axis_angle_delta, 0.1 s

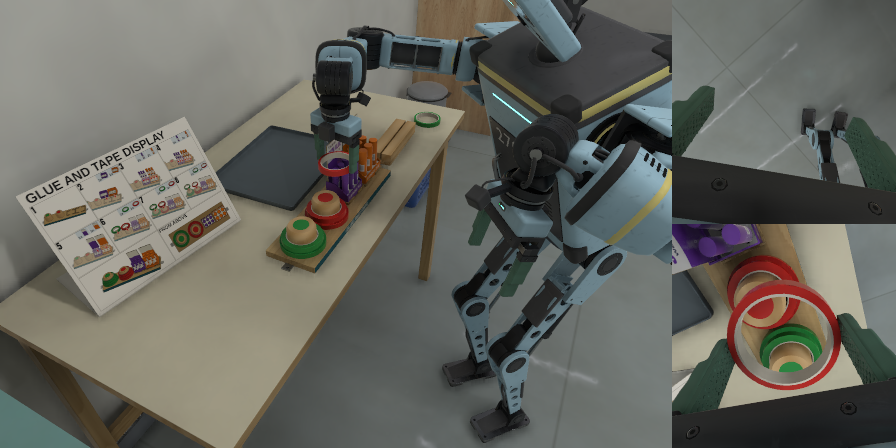R 502 -150 202, 0 -2 -100, -59 80 -2, 85. L 395 341 286, 20 1 -98, -12 -99 -3, 110. Base. Camera 779 807 833, -21 -74 -64, -96 29 -3

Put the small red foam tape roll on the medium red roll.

right position: 2.1 -2.2 -4.1; rotation: 0.04 -0.09 0.99 7.0; gripper: 8.5
left position: 0.0 0.0 0.0
